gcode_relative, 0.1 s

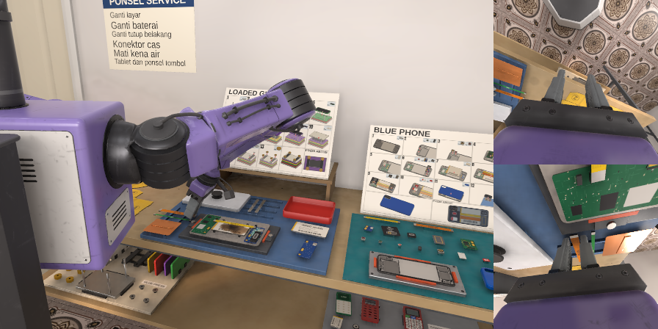R 491 -210 32, 13 41 -90, -95 30 0, 20. L 327 73 141, 0 0 -100, 0 100 0, 40. Camera -515 -399 527, 95 2 -32, 2 -100 1

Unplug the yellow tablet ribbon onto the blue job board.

T1 G91 G1 X-0.8 Y-0.8 Z5.1 A0.0 B0.0 C0.0 S27.7
